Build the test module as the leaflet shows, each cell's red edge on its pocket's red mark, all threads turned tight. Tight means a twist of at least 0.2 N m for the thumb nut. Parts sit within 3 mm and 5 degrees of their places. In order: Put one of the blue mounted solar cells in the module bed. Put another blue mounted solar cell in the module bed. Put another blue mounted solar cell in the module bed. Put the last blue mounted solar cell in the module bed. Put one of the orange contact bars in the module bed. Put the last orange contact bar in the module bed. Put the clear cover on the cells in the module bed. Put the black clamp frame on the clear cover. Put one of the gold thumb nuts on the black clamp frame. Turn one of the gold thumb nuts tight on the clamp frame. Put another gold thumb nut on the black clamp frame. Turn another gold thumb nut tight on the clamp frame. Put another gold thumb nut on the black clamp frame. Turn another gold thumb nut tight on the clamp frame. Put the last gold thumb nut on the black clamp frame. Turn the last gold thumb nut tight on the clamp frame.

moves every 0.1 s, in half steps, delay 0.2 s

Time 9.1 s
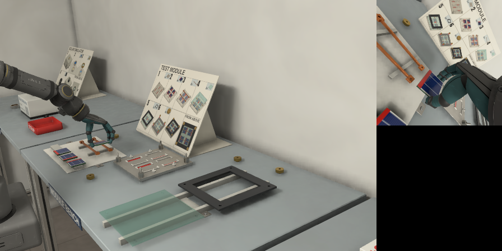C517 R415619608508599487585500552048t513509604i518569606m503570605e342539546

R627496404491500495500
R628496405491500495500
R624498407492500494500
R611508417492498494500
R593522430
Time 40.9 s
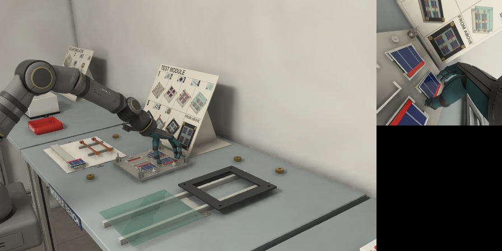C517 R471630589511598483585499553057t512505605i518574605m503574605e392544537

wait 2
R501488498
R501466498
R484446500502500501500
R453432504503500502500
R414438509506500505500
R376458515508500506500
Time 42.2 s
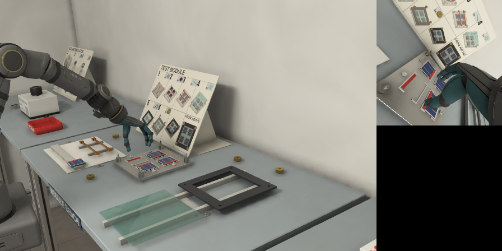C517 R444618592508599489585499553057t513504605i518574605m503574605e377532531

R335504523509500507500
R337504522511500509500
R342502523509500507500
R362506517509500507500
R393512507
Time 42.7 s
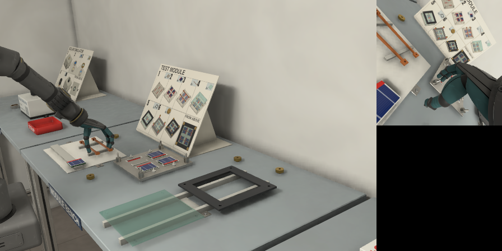C517 R410618597503600497585499552057t513504605i518574605m503574605e363526525

R433514498
R464512497500500503500
hold
hold
R501500498
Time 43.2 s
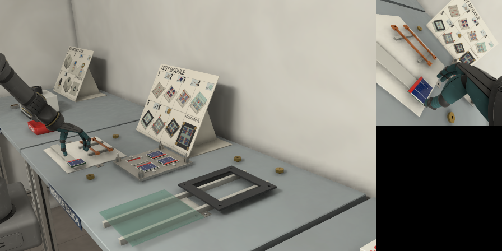C517 R393620598501600500585499552057t513504605i518574605m503574605e358524522

hold
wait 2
R503512500502500501500t500497500i500504500m500503500
R503526500
R503542500t500497500
R501548498
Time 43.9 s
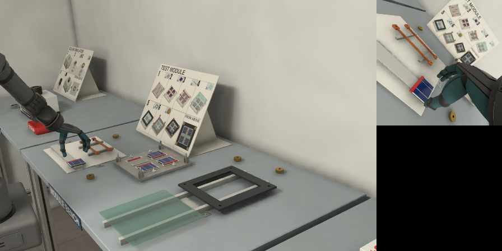C517 R392622598500600500585500552060t513503605i518576605m503576605e358525523

R501546498
R501538498
R501524498
hold
hold
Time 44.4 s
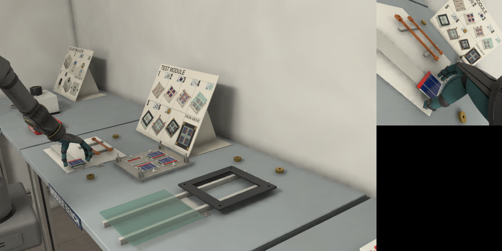C517 R392630598500600500585500552063t513501605i518578605m503577605e359527529

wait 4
R503500500
hold
hold
R503498500
hold
hold
hold
Rt500505500i500495500m500495500
Rt500510500i500490500
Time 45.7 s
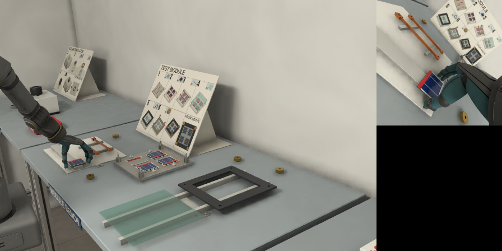C517 R393631598500600500585500552063t513501605i518578605m503577605e359527530

Rt500504500i500495500m500495500
Rt500504500i500495500m500495500
Rt500499500i500499500m501500500
Rt500505500i500496500m500499500
Rt500507500i500496500
Rm500498500
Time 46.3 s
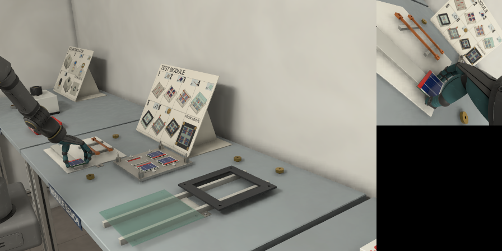C517 R393631598500600500585500552051t513507605i518570605m503571605e359527530

Rt501507500i500495500
Rm500498500
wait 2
R501480498
R507460498
R527440501498500499500
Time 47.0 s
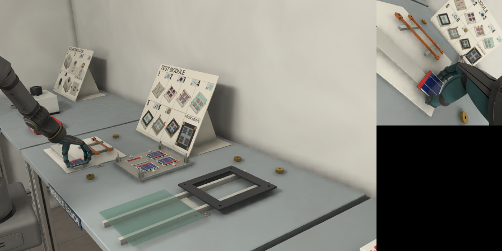C517 R393631598500600500585500552049t513509605i518570606m503571605e359527530

R557432502497500498500
R595446498491500495500
R625466489488500493500
R648484484486498492500
R656492483486498492500
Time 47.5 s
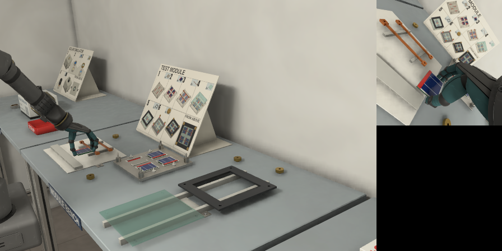C517 R402620599502600498585500552049t513509605i518570606m503571605e360525525

R659492482486498492500
R655496484487498490500
R640506487489498491500
R615520489491498493500
R577534492494498495500
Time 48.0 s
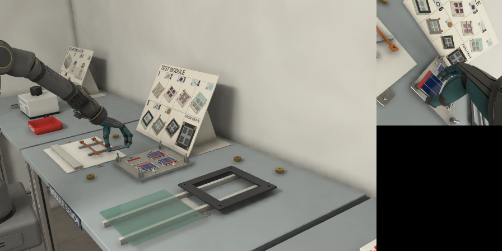C517 R433619595507599488585501553048t513509605i518570606m503570605e369529530

R539542495
R514534498
hold
hold
hold
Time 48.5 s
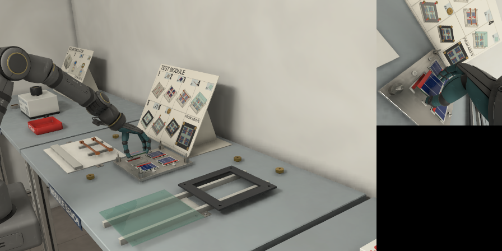C517 R445625594510598484584501554048t513509605i518570606m503570605e377534536

hold
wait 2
R504508495503502500500
R503518492506502502500
R503524492
R501522496
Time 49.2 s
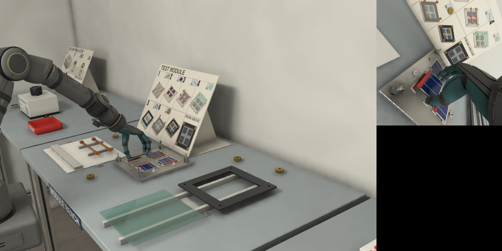C517 R445626594510598485584500554048t513509605i518570606m503570605e377535537

R500514500
R499506502
R499502502
R499500502
hold
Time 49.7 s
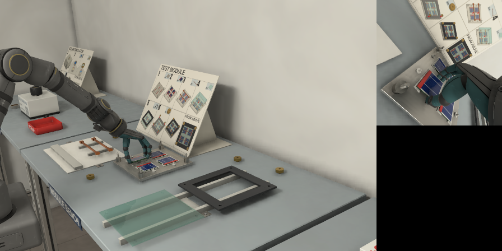C517 R445630594509599487585500553048t513509605i518570606m503570605e377536539

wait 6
Rt500503500i500497500m500499500
Rt501500500i500499500m500499500
Rt500499500i500501500m500501500
Rt500498500i500502500m500502500
Rt500498500i500503500m500503500
Rt500498500m500503500
Ri500502500
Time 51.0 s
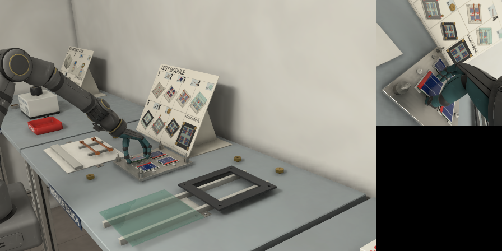C517 R445630594509599487585500553051t513507605i518571606m503571606e377536539

hold
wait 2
R500490497t500499500
R500474497
R501452498
R500430500
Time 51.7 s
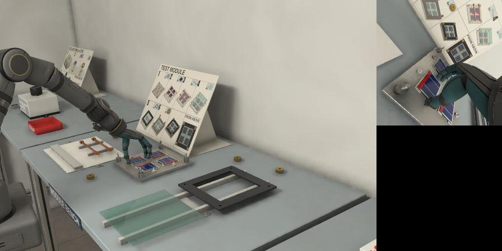C517 R445630594509599487585500553056t513505605i518573606m503574606e377536539

R500432500
R501452498
hold
hold
hold
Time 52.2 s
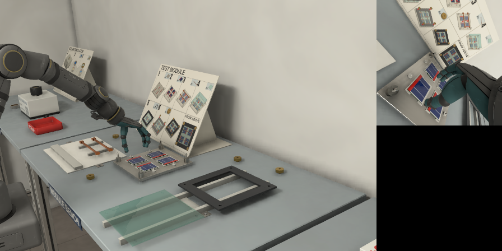C517 R445619594509599487585499553056t513505605i518573606m503574606e376532533

hold
Ri499501500
Rt500498500i499503500m500496499
Rt500494500i498508500m500481492
Rt500489499i496512499m501469477
Rt500487498i496512498m502469466
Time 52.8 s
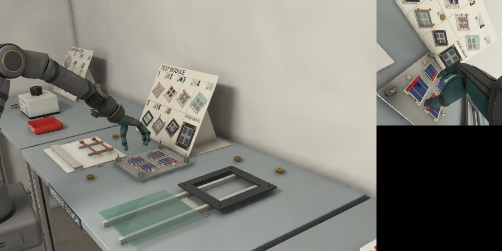C517 R445618594509599487585500553057t513504605i517575606m503572605e376532533

Rm501481467
Rt500494499
hold
Rm500500496
hold
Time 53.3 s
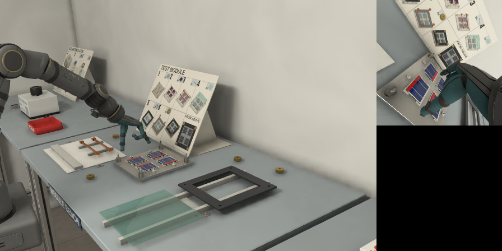C517 R445618594509599487585500553060t512490603i513589604m505537565e376532533

B500501500
B499508502
B498522506
R498500503 B497538511
B497550514
B496557516
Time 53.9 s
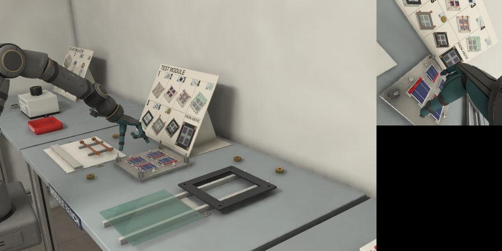C517 R443618597509599487584500554061t512489603i513589604m505537562e374532536

B495558517
B495554516
B497545513
B498532509
B499516504
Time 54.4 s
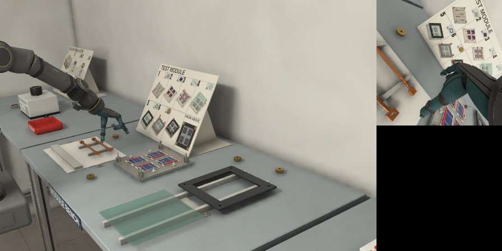C517 R423618625510599487581500558061t512489603i513589604m505537562e356532562

hold
hold
hold
hold
R491500508505502504500t500504501i499491501
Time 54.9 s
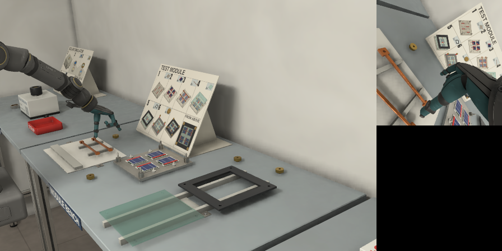C517 R415618636510599487580500560061t512489603i513589604m505537562e351532569

R480500515509506507500t500510501i499485501
R463500527514510511500t500512501i500485501
R453502537519512515500t500513500i500487500
R456508534517510514500t500512500i500487500
R467514525515508510500t500512500i500488500
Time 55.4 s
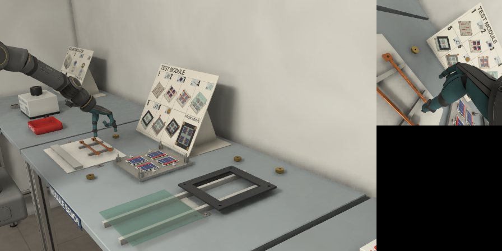C517 R412618638507599491582500558045t513498605i512575605m505537562e350532569

R480514515t500512500i500488500
Rt500510500i500495500
Rt500509500i500495500
Rt500499500i500498500
Rt500502499i500493499m500500499
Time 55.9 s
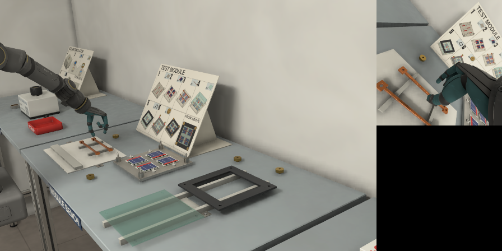C517 R405620644500600500585500553020t513515605i513559605m505537562e349532571

Rt500501500i500498500m501500500
Rt500505500m500500501
Rm500500501
Rt500501500i500499500
Rt501505499i501494499m500500498
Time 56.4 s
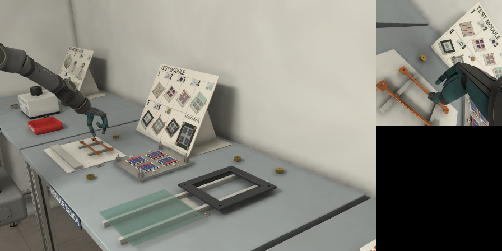C517 R405620644500600500585500553014t513519604i513555605m505537562e349532571

Rt500502500i500501500m500499500
Rm500500501
R501506498m500500501
R502520497
R502534497499500502500
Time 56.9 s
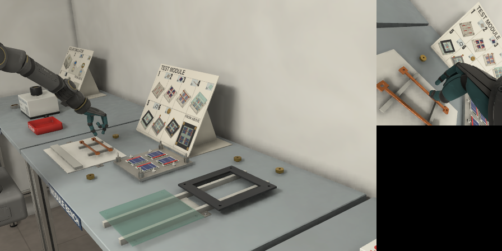C517 R405620644500600500585500553008t513524604i513553605m505536562e349532571

R502546497
R502548497
R502542497
R501530498
R501516498
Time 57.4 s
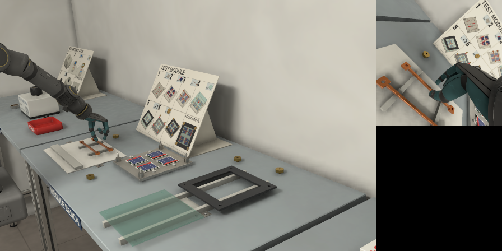C517 R406627643500600499585501553010t513523604i513556605m505536563e349534574

hold
hold
hold
R501500498t500503500i500497500
Rt500505500i500495500
Rt500505500i500495500
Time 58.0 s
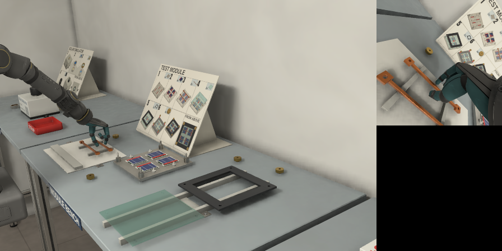C517 R405631643500600499585501553010t513523604i513556605m505536563e349536576

Rt500505500i500495500
Rt500504500i501495500
Rt500504500i501495500
Rt500504500i501494500
Rt499505500i500494500
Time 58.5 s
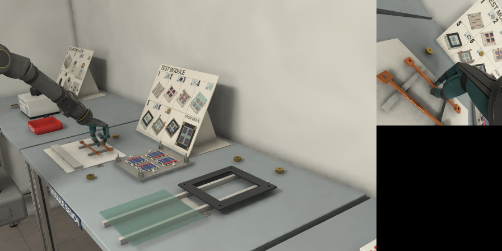C517 R405631643500600499585501553001t513529605i513549606m505536562e349536576

Rt500505500i500497500
Rt500503499i501495498
Rt501506497i501492497m500500498
Rm500500497
Rt500508497i501491497
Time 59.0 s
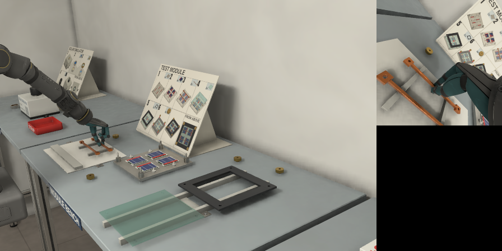C517 R405631643500600499585500553000t513532605i514546606m505536562e349536576

Ri501492498m500500497
hold
R501486498
R501466498t501507498m500500497
R516446490
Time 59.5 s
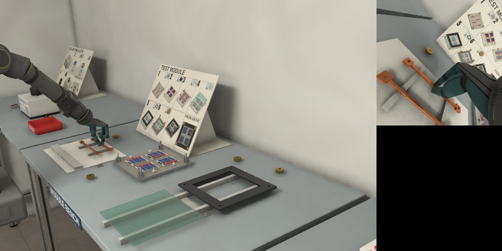C517 R405631643500600499585501553000t513533604i514545606m505537559e349536576

R542434469
R576442442
R604460419
R624480404
R633490398
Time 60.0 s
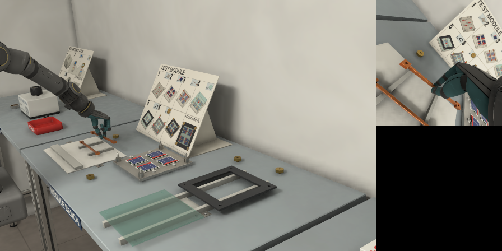C517 R409623641500600499585500553000t512532604i514544606m505537556e351532570

R636496395
R636496395
R635498393
R635498393
R631500397
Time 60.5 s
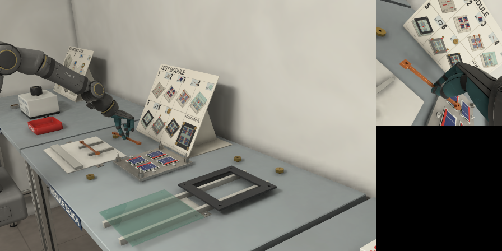C517 R436619620499600499585501553000t512532604i514544606m505537556e364534559

R621504404
R595516424
R558532452
R527536478
R509528492
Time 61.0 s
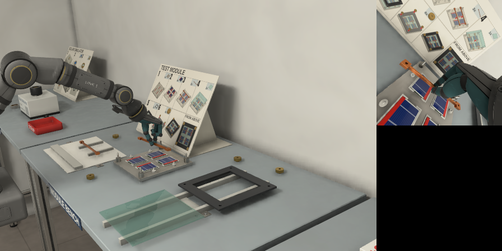C517 R461620601499600499585501553000t512532604i514544606m505537556e379542548

Rt502508498m500501499
hold
R500500500
hold
hold
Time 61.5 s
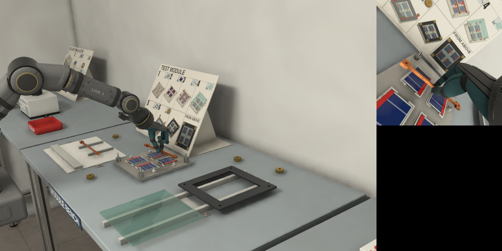C517 R465625598500600499585501553000t513532605i514544606m505537555e382545547

hold
R500500500501500498500
R500502500504502495500
R500504500505506494500
R501504498506508492500
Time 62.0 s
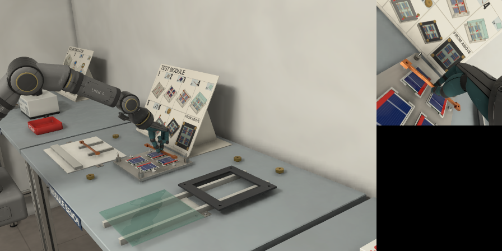C517 R465625598500600500585500553000t513532605i514544606m505538555e382545547

R500506500507508491500
R500506500507508491500
R500506500506506489500
R501508498505506491500
R501510498505506494500
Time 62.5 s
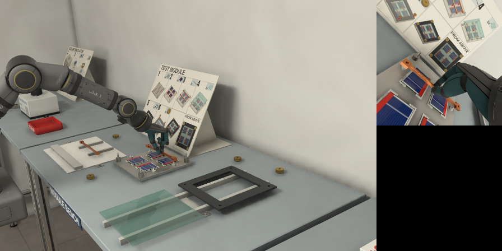C517 R465626598505600504587494549000t513532605i514544606m505538555e381544548

R500512500
R500514500501502498500
R500514500
R500512500
hold
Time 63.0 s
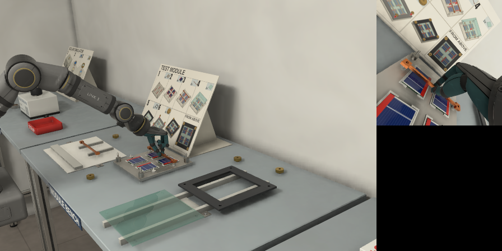C517 R465628598510599506588489546000t513532605i514544606m505538555e380543550

hold
hold
hold
Rt501504499i501497499
Rt500499500i500501500
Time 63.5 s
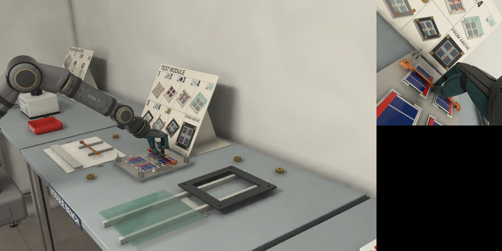C517 R465630598510599506588488546000t513532605i514544606m505538555e381544550

hold
Rt500498500i500501500
Rt500498500i499502500
Rt500497500i499502500
Rt500492500i499509500m500499502
Rt500494500m500499504
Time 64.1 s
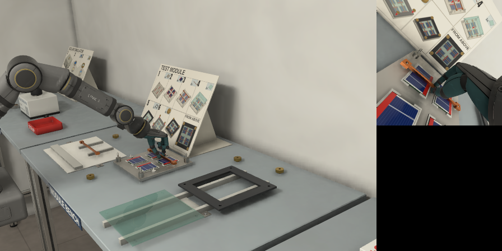C517 R465630598510599506588488546000t513530605i514547606m505538555e381544550

Ri499506499m500501504
Rm500501503
Rm500500502
Rm500500502
hold
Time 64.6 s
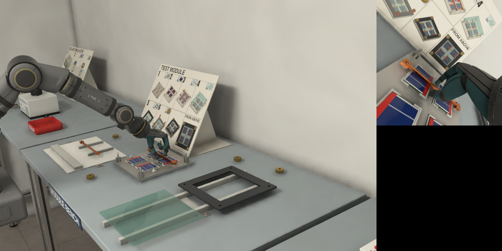C517 R465630598510599506588488546010t512524605i513554605m505538559e381544550

Rm500500502
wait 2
R500488500m500499501
R500466500
R485444509
R459432524499500502500
R423438544498498503500
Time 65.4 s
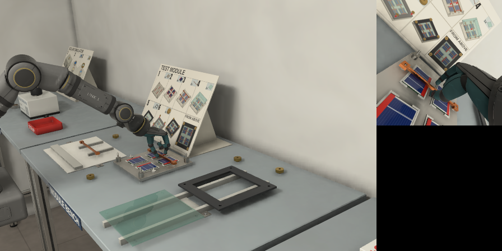C517 R465627598510599506588488546009t513524605i513555605m505536562e380543550

R389460560496496505500
R368480572498496506500
R357494578497496508500
R355498582497496508500
R352500582495494506500
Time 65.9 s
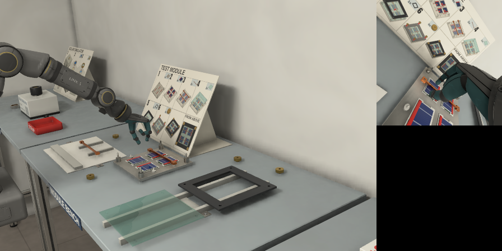C517 R447618608508600505587491548009t513524605i513555605m505536562e367534555

R352500582495494506500e417480531
R352500582495494506500e424484522
R355500582495496506500
R357500578495496506500
R374504569
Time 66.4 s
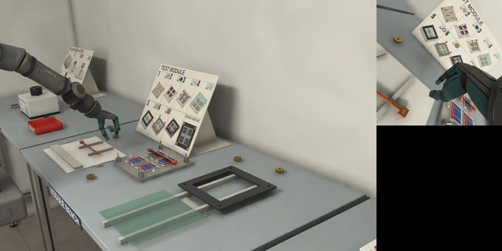C517 R420618623504600502586495551009t513524605i513555605m505536562e349528562

R402512553498498506500
R437514535499498504500
hold
R488504506
hold
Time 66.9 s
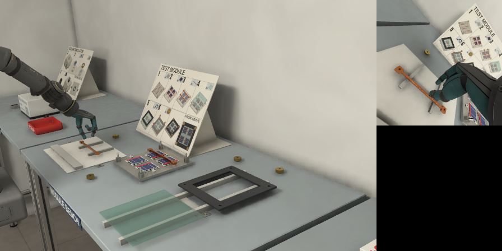C517 R396620636500600500585500553009t513524605i513555605m505536562e340528566

hold
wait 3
R503514500i500501500
R503528500
R501542498
R501548498
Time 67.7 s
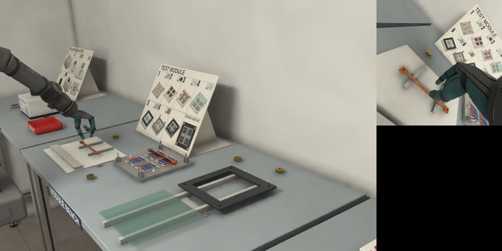C517 R395620637500600500585500553009t513524605i513555605m505536562e340528567

R501546498
R501538498
R501524498
hold
hold
